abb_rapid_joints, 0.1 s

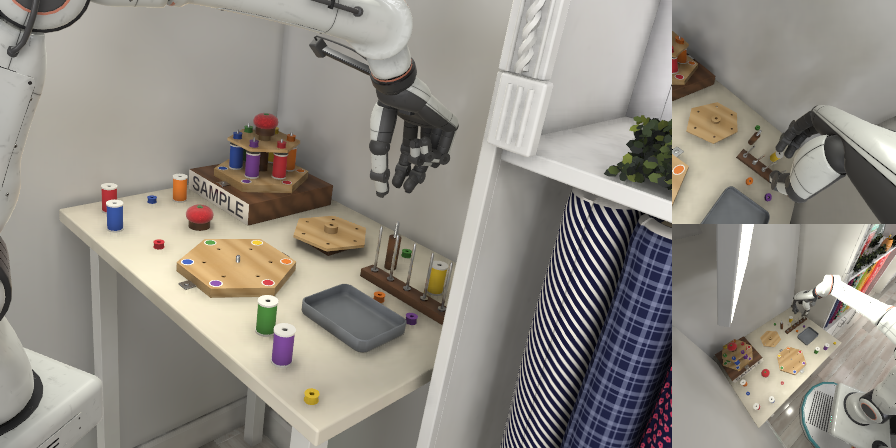R joints 42 11 88 3 56 -45, 578 -369 222, -1 1 -100, 94 -33 -1, 35, tips 22 39 176, 33 95 178, 9 95 177, -14 57 92, -30 56 84. Torso joints 422. Camera -412 -619 587, 86 30 -41, 37 -92 12
MoveAbsJ [41.8,11.3,87.9,2.9,56.0,-45.2], vmax, fine, tool0;
g_MoveTo 35.5;
Set_thumb [21.9,38.6,175.8];
Set_index [33.1,95.4,177.5];
Set_middle [9.1,95.3,177.1];
Set_ring [-14.3,57.2,92.4];
Set_little [-30.2,55.6,84.0];
Set_torso [422.4];

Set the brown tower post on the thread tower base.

MoveAbsJ [38.1,14.0,86.6,-1.4,50.8,-33.5], vmax, fine, tool0;
g_MoveTo 42.2;
Set_thumb [21.2,34.5,176.3];
Set_index [33.8,98.0,178.0];
Set_middle [8.9,98.4,177.3];
Set_ring [-14.4,57.3,93.8];
Set_little [-30.0,55.9,84.4];
